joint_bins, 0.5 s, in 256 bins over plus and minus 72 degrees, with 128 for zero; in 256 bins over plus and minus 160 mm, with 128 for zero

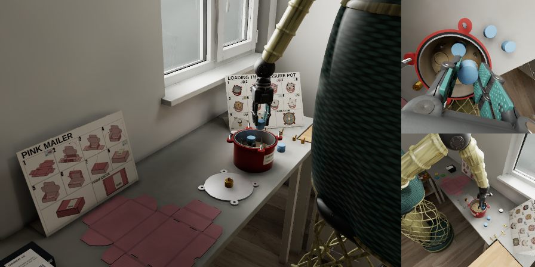R joints 123 15 12 107 -45 -25 64, 695 -222 195, -2 1 -100, -44 -90 0, 33. Torso joints 838. Base. Camera -343 756 810, 76 -49 -44, -54 -84 0

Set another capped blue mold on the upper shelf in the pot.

128 116 128 138 131 140 138 69 128 128 128 128
